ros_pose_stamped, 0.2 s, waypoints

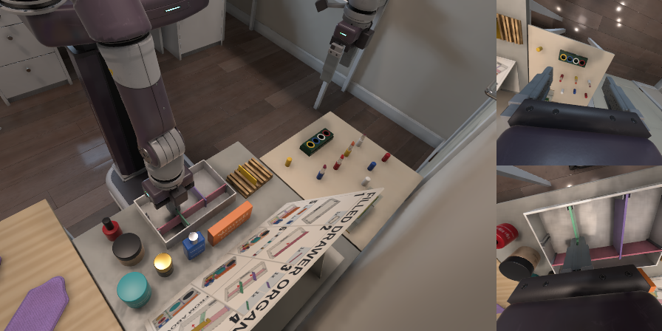R 460 -158 37, 0 0 -100, -1 100 0, 2. L 485 340 247, 0 1 -100, -13 99 0, 94. Base. Camera 776 -300 645, -39 48 -79, 67 74 12
right_pose: {position: {x: 0.4602, y: -0.1578, z: 0.0367}, orientation: {x: 0.005, y: -1.000, z: 0.000, w: 0.002}}
right_gripper: {position: 0.0018}
left_pose: {position: {x: 0.4853, y: 0.3396, z: 0.2474}, orientation: {x: -0.065, y: 0.998, z: 0.003, w: 0.002}}
left_gripper: {position: 0.0940}
base: {forward: 0.0000, left: 0.0000, turn_left: 0.000}

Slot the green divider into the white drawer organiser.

right_pose: {position: {x: 0.4600, y: -0.1578, z: 0.0322}, orientation: {x: 0.005, y: -1.000, z: -0.001, w: 0.001}}
right_gripper: {position: 0.0000}
left_pose: {position: {x: 0.4851, y: 0.3398, z: 0.2474}, orientation: {x: -0.065, y: 0.998, z: 0.002, w: 0.002}}
base: {forward: -0.0001, left: 0.0000, turn_left: 0.000}
